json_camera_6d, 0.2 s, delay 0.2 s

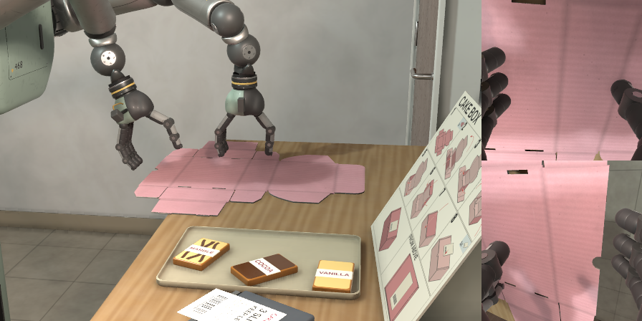R -197 -20 1544, 42 89 19, -89 37 27, 93, tips 0 -57 145, 23 53 146, 0 53 147, -23 54 147. L 13 -30 1607, 3 95 31, 98 3 -18, 92, tips 0 55 146, 23 -55 147, 0 -56 147, -23 -56 147. Base. Camera 508, -2 -95 -30
{"right": {"position": [-0.197, -0.020, 1.544], "rotation": [-0.167, 0.287, -0.943, -0.891, 0.365, 0.269], "gripper": 0.093, "thumb": [0.000, -0.057, 0.145], "index": [0.023, 0.053, 0.146], "middle": [0.000, 0.053, 0.147], "ring": [-0.023, 0.054, 0.147]}, "left": {"position": [0.013, -0.030, 1.607], "rotation": [0.185, -0.309, 0.933, 0.982, 0.033, -0.184], "gripper": 0.092, "thumb": [0.000, 0.055, 0.146], "index": [0.023, -0.055, 0.147], "middle": [0.000, -0.056, 0.147], "ring": [-0.023, -0.056, 0.147]}, "base": [0.000, 0.000, 0.000]}

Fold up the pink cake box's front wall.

{"right": {"position": [-0.199, -0.014, 1.546], "rotation": [-0.158, 0.281, -0.947, -0.881, 0.392, 0.264], "gripper": 0.087, "thumb": [0.000, -0.055, 0.144], "index": [0.023, 0.050, 0.146], "middle": [0.000, 0.051, 0.147], "ring": [-0.023, 0.052, 0.147]}, "left": {"position": [0.014, -0.016, 1.611], "rotation": [0.185, -0.309, 0.933, 0.982, 0.032, -0.184], "gripper": 0.100, "thumb": [0.000, 0.060, 0.145], "index": [0.023, -0.058, 0.146], "middle": [0.000, -0.058, 0.146], "ring": [-0.023, -0.058, 0.146]}, "base": [0.000, 0.000, 0.000]}
